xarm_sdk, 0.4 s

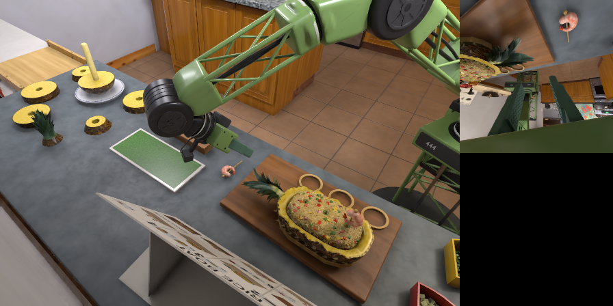R 879 -201 152, -70 7 -71, 11 -97 -20, 47. Base. Camera 1167 259 650, -35 -64 -69, -88 48 -1
arm.set_servo_cartesian([879.4, -200.7, 152.4, -164.1, 42.3, 17.6])
arm.set_gripper_position(388)
base.move(0.0, 0.0, 0.0)

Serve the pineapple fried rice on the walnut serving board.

arm.set_servo_cartesian([896.6, -261.5, 64.8, -177.8, 42.4, -12.2])
base.move(0.1, -0.1, 0.0)
